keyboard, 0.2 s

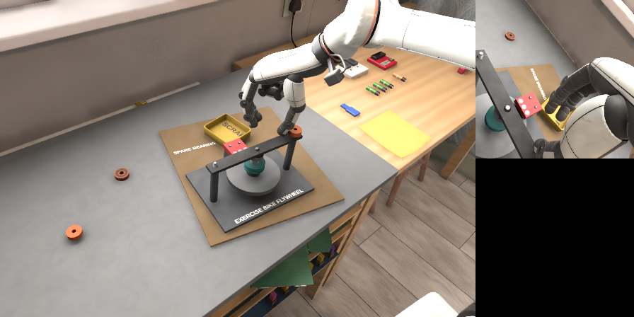R 106 500 625, 0 100 0, -90 0 43, 44, tips 26 33 177, 34 98 178, 9 98 178, -14 57 94, -30 56 84. Base. Camera 641, 5 70 71, 100 -7 0

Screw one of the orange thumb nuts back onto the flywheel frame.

> d14 w18 q3 x2 thumb -2 0 0
